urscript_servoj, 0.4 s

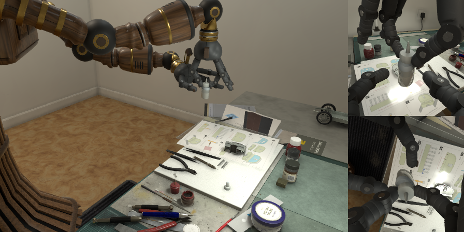R joints 58 -9 48 -3 -105 28, 719 -125 921, 1 2 -100, 93 -37 1, 16, tips 0 -18 144, 23 84 143, 0 16 146, -23 84 143. L joints 37 -12 49 69 -64 3, 712 -97 897, 31 -93 -18, -95 -32 0, 45, tips 0 32 145, 23 -102 129, 0 -31 147, -23 -102 129. Torso joints 729. Camera 431 -1038 1239, 17 89 -42, 98 -19 2
servoj([1.0175, -0.1586, 0.8315, -0.0585, -1.8408, 0.4943]) # right
rq_move(223) # right
set_thumb([0.000, -0.018, 0.144]) # right
set_index([0.023, 0.084, 0.143]) # right
set_middle([0.000, 0.016, 0.146]) # right
set_ring([-0.023, 0.084, 0.143]) # right
servoj([0.6529, -0.2087, 0.8615, 1.2120, -1.1139, 0.0449]) # left
rq_move(164) # left
set_thumb([0.000, 0.032, 0.145]) # left
set_index([0.023, -0.102, 0.129]) # left
set_middle([0.000, -0.031, 0.147]) # left
set_ring([-0.023, -0.102, 0.129]) # left
set_torso([0.729])

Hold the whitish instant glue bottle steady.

servoj([1.0172, -0.1586, 0.8324, -0.0584, -1.8416, 0.4943]) # right
rq_move(253) # right
set_thumb([0.000, -0.006, 0.140]) # right
set_index([0.023, 0.089, 0.139]) # right
set_middle([0.000, -0.001, 0.139]) # right
set_ring([-0.023, 0.089, 0.139]) # right
servoj([0.7013, -0.2320, 0.7550, 1.2361, -1.0724, -0.0088]) # left
rq_move(163) # left
set_index([0.023, -0.103, 0.129]) # left
set_middle([0.000, -0.031, 0.146]) # left
set_ring([-0.023, -0.103, 0.129]) # left
